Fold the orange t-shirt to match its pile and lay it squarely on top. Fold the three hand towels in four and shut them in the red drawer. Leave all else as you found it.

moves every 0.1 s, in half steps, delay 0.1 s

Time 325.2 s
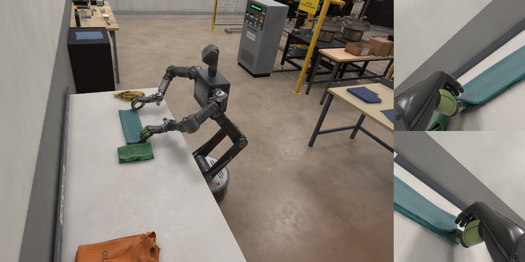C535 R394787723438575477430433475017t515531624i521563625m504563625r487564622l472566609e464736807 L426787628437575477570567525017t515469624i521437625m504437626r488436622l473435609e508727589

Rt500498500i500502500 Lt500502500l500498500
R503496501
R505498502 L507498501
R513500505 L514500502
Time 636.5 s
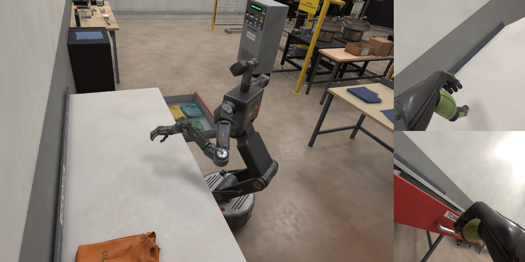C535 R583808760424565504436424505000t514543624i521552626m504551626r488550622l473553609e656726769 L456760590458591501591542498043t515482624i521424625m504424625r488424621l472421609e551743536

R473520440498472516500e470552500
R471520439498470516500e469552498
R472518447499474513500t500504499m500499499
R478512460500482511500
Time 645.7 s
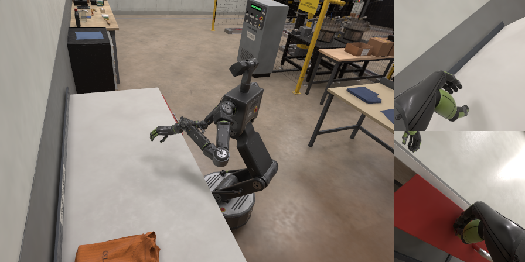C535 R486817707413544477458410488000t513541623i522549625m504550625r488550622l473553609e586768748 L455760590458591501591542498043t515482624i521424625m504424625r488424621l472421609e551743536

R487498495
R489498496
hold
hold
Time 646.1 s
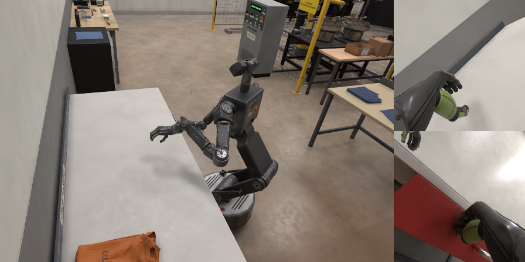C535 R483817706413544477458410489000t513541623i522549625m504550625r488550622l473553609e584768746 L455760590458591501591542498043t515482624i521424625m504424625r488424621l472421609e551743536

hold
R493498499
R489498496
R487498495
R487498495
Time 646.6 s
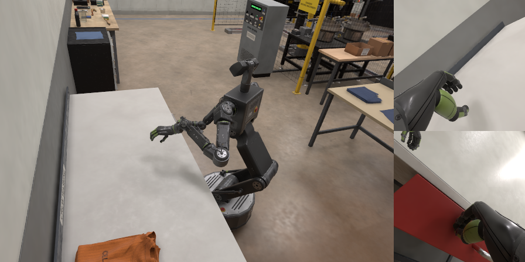C535 R482817705413544477458410488000t513541623i522549625m504550625r488550622l473553609e583768745 L455760590458591501591542498043t515482624i521424625m504424625r488424621l472421609e551743536

R485498496
R487498495
R492498497
Ri500502501
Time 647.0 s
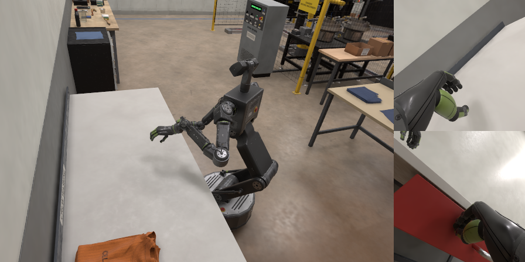C535 R480817705413544477458410488000t513541623i522549625m504550625r488550622l473553609e581768743 L455760590458591501591542498043t515482624i521424625m504424625r488424621l472421609e551743536

hold
hold
R495498498
R492498497
R490498498
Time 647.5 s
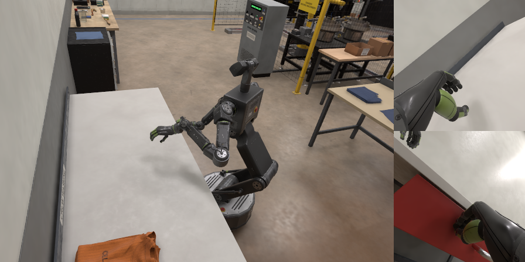C535 R479817704413544477458410488000t513541623i522549625m504550625r488550622l473553609e581768742 L455760590458591501591542498043t515482624i521424625m504424625r488424621l472421609e551743536

R490498498
hold
hold
Ri501504501
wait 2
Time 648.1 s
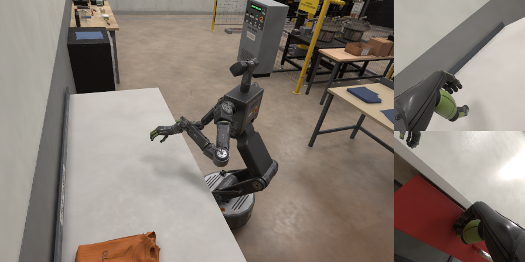C535 R478816704413544477458410489000t513540623i522548624m504550625r488550622l473553609e580768742 L455760590458591501591542498043t515482624i521424625m504424625r488424621l472421609e551743536

R493500499t501503499
R492500497
R490500498
R489502496
Ri501505502
hold
Rt500503499
hold
R490502498
R497502499
R505500502501500497500
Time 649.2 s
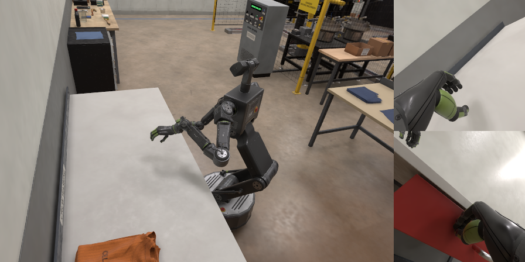C535 R478816704413543477458410489000t513540623i522547623m504549624r488550622l473553609e580768741 L456760590458591501591542498043t515482624i521424625m504424625r488424621l472421609e551743536

R518498505t500500499i502507502m500501500r500502500l500501500
R529496511501502497500t500495500i502509502m500505501r499505500l500504500
R537496514500502496500t500492501i500509501m500507501r500507500l500505500
R537494514500502496500t500490501i500509500m500509500r500508500l500505500
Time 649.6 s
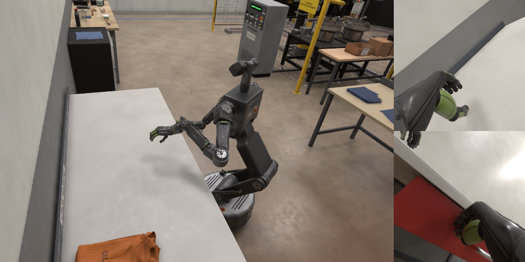C535 R482816705414546478456411488001t513538623i524556626m504553625r488554622l473556609e583768745 L455760590458591501591542498043t515482624i521424625m504424625r488424621l472421609e551743536

R534492513500502496500t501494501i499505500r500506500l500506500
R532492514501504493500t501494501i499506500m500507500r500507500l500507500e528488529
R532490514501506493500l500507500e530486528
R532488514501508493500t501494500i499506499m500507500r500507500l500508500
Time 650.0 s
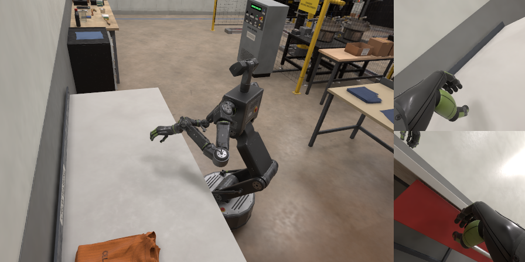C535 R488815708415549480452413489017t514530624i523563626m504561625r488561622l473562609e590766752 L455760590458591501591542498043t515482624i521424625m504424625r488424621l472421609e551743536

R532486514501506493500t501496500m500505500
R531484517500506491500t501496500i499504500m500506500r500506500l499506500
R530482518500506491500t500496500i500504500m500505500r500505500l499505500
R531484515501506493500t500494500i500506500m500506500r500506500l500506500
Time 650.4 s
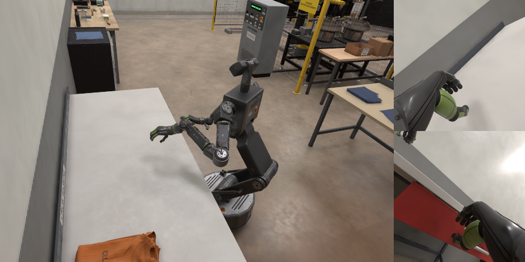C535 R496812712418555485446417491030t515524624i521570625m504569625r488569622l473571609e597763757 L455760590458591501591542498043t515482624i521424625m504424625r488424621l472421609e551743536

R531482515501506493500i500505500m500505500r500505500l500505500
R531482515500508491500t501495500i499505500m500505500r500505500l500505500
R531482515502508490500t501495500i499504500m500505500r500505500l500505500
R531484515502506490500t500495500i500505500m500505500r500505500l500505500
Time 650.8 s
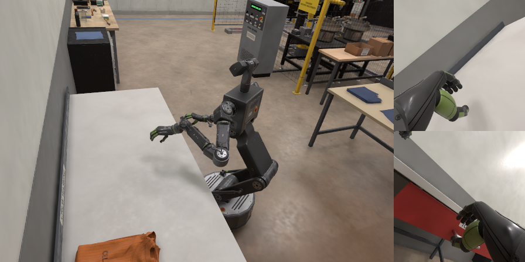C535 R502809715420560490441420493041t515519624i521575625m504575625r488575622l472577609e605761762 L455760590458591501591542498043t515482624i521424625m504424625r488424621l472421609e551743536

R529484516500506491500t500494500i500505500m500506500r500506500l500506500
R529482516499508492500t500495500i500505500m500505500r500505500
R529482516499508492500t500494500i500506500m500506500r500506500l501503500e522480516
R529482516500508491500t500495500l500504500
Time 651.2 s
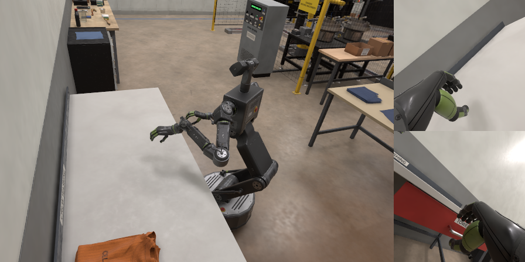C535 R509806718425566495434425496055t515512624i521582625m504582625r488583622l472585609e612758765 L455760590458591501591542498043t515482624i521424625m504424625r488424621l472421609e551743536

R529482516500508491500t500494500i500506500m500506500r500506500l500504500
R529482516500506491500t500495500l500502500
R529482516500506491500t500494500i500506500m500507500r500506500l500506498
R528482514500508491500t500495500l500505498
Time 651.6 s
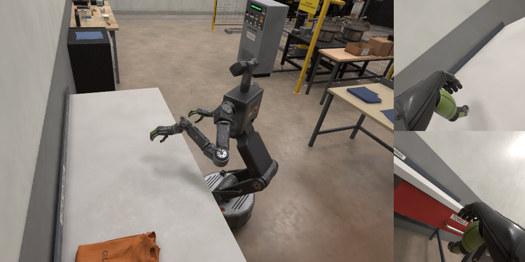C535 R515802722429571499429429499068t515505624i521589625m504589625r487589622l473589609e617753769 L455760590458591501591542498043t515482624i521424625m504424625r488424621l472421609e551743536

R523484512499506494500t500495500i500505500m500505500r500505500l500506498
R515488509500504496500
R507494506
R503498503
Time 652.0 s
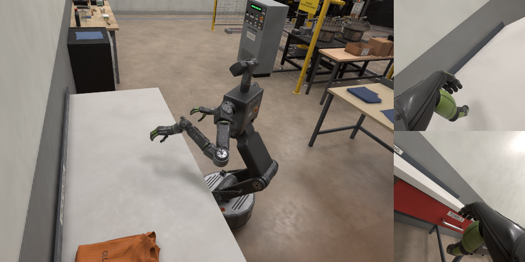C535 R519799724433574502426433502080t515500624i521594625m503594625r487595622l473595607e621749771 L455760590458591501591542498043t515482624i521424625m504424625r488424621l472421609e551743536

hold
hold
hold
hold
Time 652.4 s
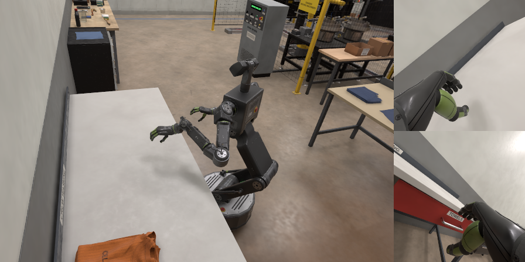C535 R519799724433574502426433502080t515499624i521594625m503594625r487595622l473595607e621749771 L455760590458591501591542498043t515482624i521424625m504424625r488424621l472421609e551743536

R501500502
hold
hold
hold
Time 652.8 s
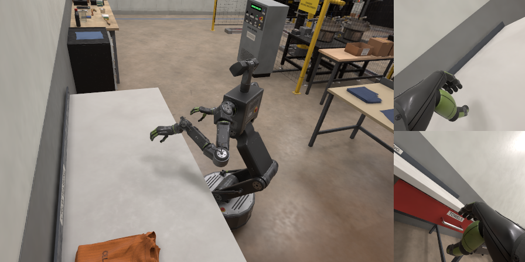C535 R520799724433574502426433502080t515499624i521594625m503594625r487595622l473595607e621749771 L455760590458591501591542498043t515482624i521424625m504424625r488424621l472421609e551743536

done
